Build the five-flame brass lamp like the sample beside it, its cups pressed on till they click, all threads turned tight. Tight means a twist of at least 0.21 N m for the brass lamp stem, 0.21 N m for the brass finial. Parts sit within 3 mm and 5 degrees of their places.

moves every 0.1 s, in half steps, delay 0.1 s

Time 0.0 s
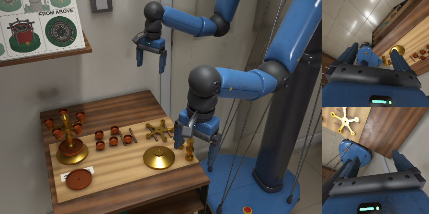C536 R492662539493599493414497551094e564630576 L525657409496600499419497559094e586624458

hold
B500504495
B502513483
B504526466
B507538451
B508546441
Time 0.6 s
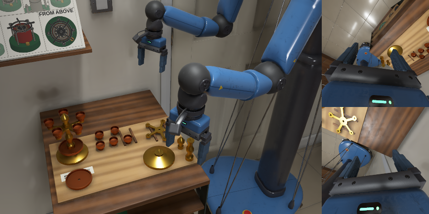C536 R493662542492599493418498557094e567630574 L517656410495600499423497564094e583624454

B510550435
B510550434
B509547438
B508541445
B506531457
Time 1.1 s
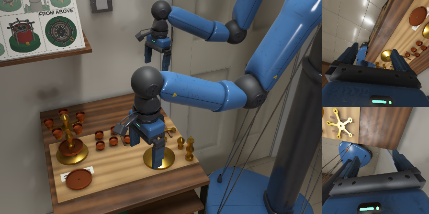C536 R498662543491600496434497575094e578630559 L490657409496600501441497581094e564624439

B504520472
hold
hold
hold
hold
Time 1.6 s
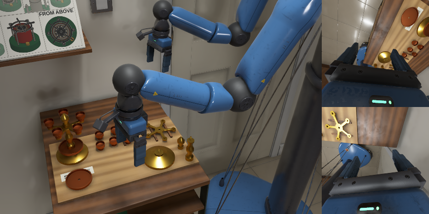C536 R499662545491600496439497579094e580630553 L482657412496600501447497585094e556624435

hold
hold
hold
hold
hold
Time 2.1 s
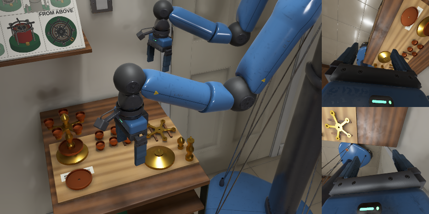C536 R499662545491600496439497579094e580630553 L482657412496600501447497585094e557624435

hold
R508502505499496509460 L484510508493500509500
R515508507501490519460 L464522512487500518500
R523512509501486525460 L451532517483500524500
R527512509503484529500 L441536518481502529500
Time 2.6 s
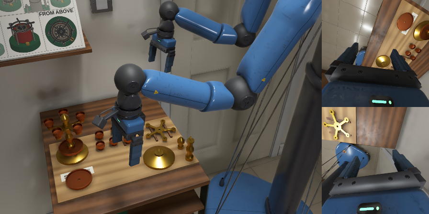C536 R502664546482598496436491576093e586632554 L476660414487599495447498585094e558624437

R530514512505482530460 L436540522481504529500
R533514513507480529469 L433540526482504531500
R535514514508480527500 L429544527482506531500
R535516514510480526500 L427546528482508531500
R538516515512480525500 L423546529482512531500
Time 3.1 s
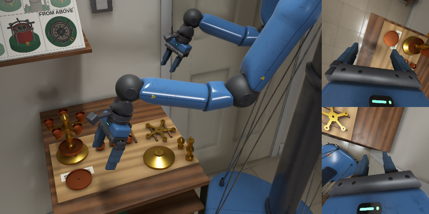C536 R511667550457590496428468562042e611633555 L458672421460589479451499587094e560626442

R540516515514482525500 L422546532484514530500
R542518516516482524500 L419548535485516529500
R545518517517480523500 L419548535488518526500
R545516517519482523500 L434542529492516518500
R542516516520484520500 L453530522495512510500
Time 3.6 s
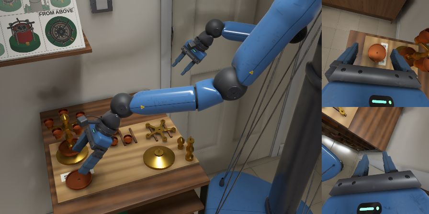C536 R522672554438578498428444542042e636628555 L437685430437573476464500593094e553623446

R535514514517486517500 L475516514498508505500
R527510509513490512500
R515504505
hold
R500500500500500500500
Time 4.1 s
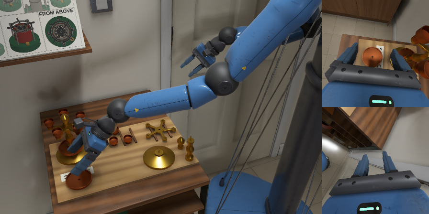C536 R529675557430571501432432528042e650622554 L432688432433571477469501595094e546619447

hold
R500502500
R500510500e500510500 L500510500e500512500
R500526500e501528502 L500526500e500528500
R500538500e501540502 L500538500e502540499
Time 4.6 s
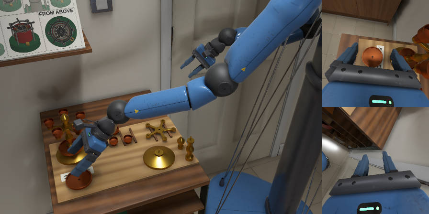C536 R529677557430571501432432528042e650622554 L432690432433571477469501595094e546620447

R500540500e501542502 L500540500e502544499
R500532500e500534500 L500532500e502536499
R500518500e500520500 L500518500e502520499
hold
hold
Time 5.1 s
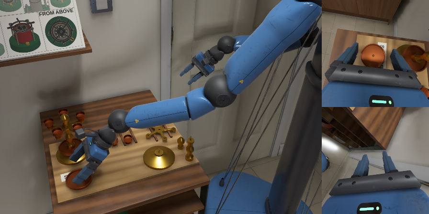C536 R529685557430571501432432528042e650632554 L432698432433571477469501595094e547629447

L502518499
L500538500501500502500
L498540501
L498532501
L500518500
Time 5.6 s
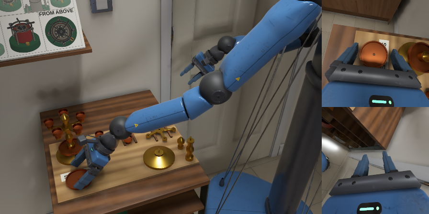C536 R529685557430571501432432528042e650632554 L432705432432570478468500595094e543626446

hold
hold
hold
hold
hold
L500500500500500500460
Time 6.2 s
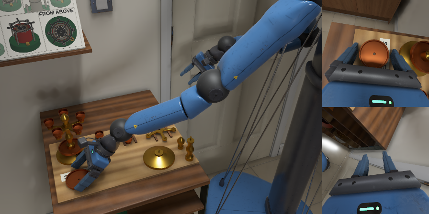C536 R529685557430571501432432528042e650632554 L432706432432570478469500595094e541625446

L500500500500500500460
L500500500500500500460
L500498500500500500460
L500498500500500500490
L500500500500500500490
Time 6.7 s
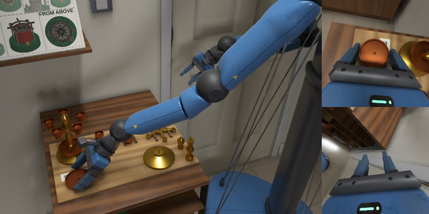C536 R529685557430571501432432528042e650632554 L432707432432570478469500595086e540625446

L500498500500500500490
L500498500
hold
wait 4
R500500500523476500500 L518486508501496502500
R500500500547454499500 L538472515500494506500
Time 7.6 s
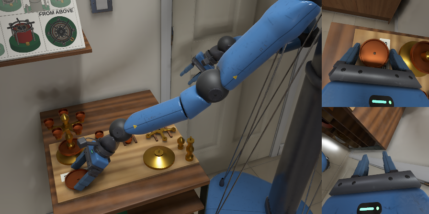C536 R529685557430571501432432528042e650632554 L432707432433570478469500595086e540625446

R502498499556444500500 L560468522501492508500
R502498499562438500500 L582468529501488508500
R503498501566434500500 L597472536501486504500
R501500502568432500500 L600476539503486501500
R500500500568432498500 L599476539503486501500
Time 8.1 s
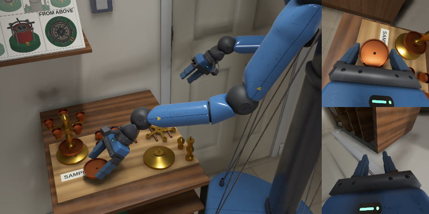C536 R529685556429571502434435462042e650632554 L447700438431567473461497592086e567639450

R500500500568432498500 L600478539502486499500
R500500500566432500500 L600478539501486497500
R500500500566432500500 L600478539500486496500
R500500500568432498500 L600482539500488496500
R500500500568432498500 L600486539499490496500
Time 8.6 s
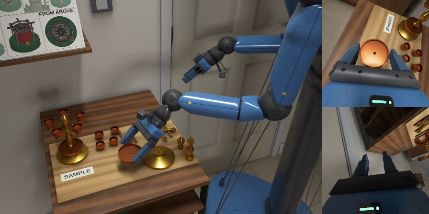C536 R529685556429570501487488402042e650632554 L478692449437569465448496586086e592644449

R500498500568432500500 L588498533498494494500
R500498500568432500500 L565514524498496494500
R500500500551448500500 L537520514
R500500500525476499500 L513512506497498499500
R500500500506494500500
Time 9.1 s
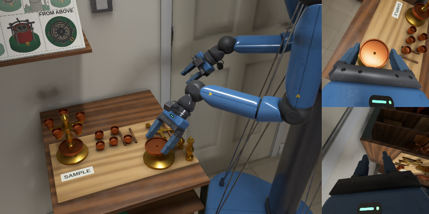C536 R529685556429571501544545422042e650632554 L499693457441571461444499583086e604643444

hold
hold
hold
L503500501
L505502502
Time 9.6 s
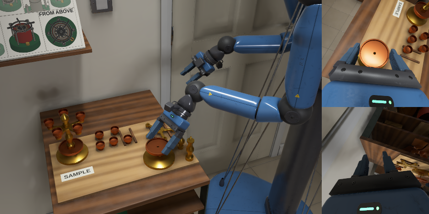C536 R529685556429571501546547425042e650632554 L499693457442570460443500582086e603643444

L505506502
L503508501
L501510502
L501516502
L500520500
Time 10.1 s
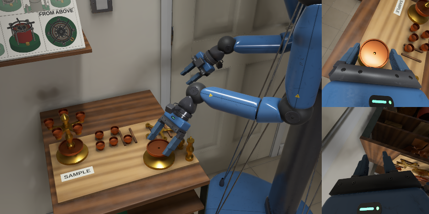C536 R529685556429571501546547424042e650632554 L500696458442570460443500582086e604643444

L500520500
L502512499
L500502500502502499500
L500500500
L502500499500500500500
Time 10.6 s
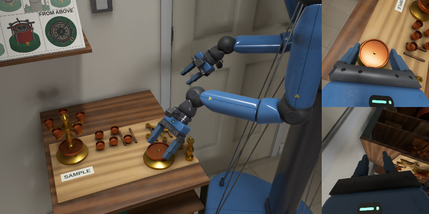C536 R529685556429571501546547424042e650632554 L499699458442571461444500583086e603643444

hold
L500500500500500500510
hold
hold
hold
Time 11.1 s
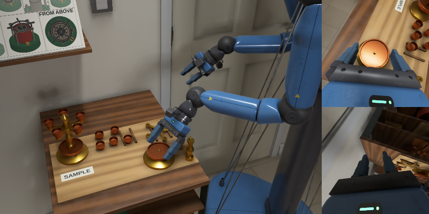C536 R529685556429571501546547424042e650632554 L500699458441571460444499583094e603643444

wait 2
R500496500519482499500 L503472501511488502500
R500490500540460499500 L508440503526474507500
R501486502551448500500 L513420506544458513500
R503486501558442499500 L517412506557446515500
R502486499562438500500 L524420506562438511500
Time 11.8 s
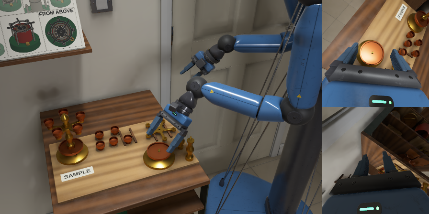C536 R529683557429571501562562452042e650632554 L501688458445575464430481569094e605643443

R500486500564438499500 L532438505562434504500
R499484503564438499500 L544462503560432494500
R499484503561438498500 L553486499554434486500
R500486500561438498500 L559504497545436478500
R500486500562436500500 L561516496539440472500
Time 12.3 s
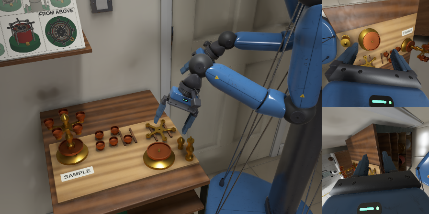C536 R529679557430571502567566533042e651631554 L512674459462591482408461497094e606643444

R503486501564436499500 L559522497533444468500
R501486502560440501500 L554524496526448467500
R498488501549452500500 L542526499519458471500
R500492500536464499500 L530526499511472479500
R500496500519480499500 L515516499504486488500
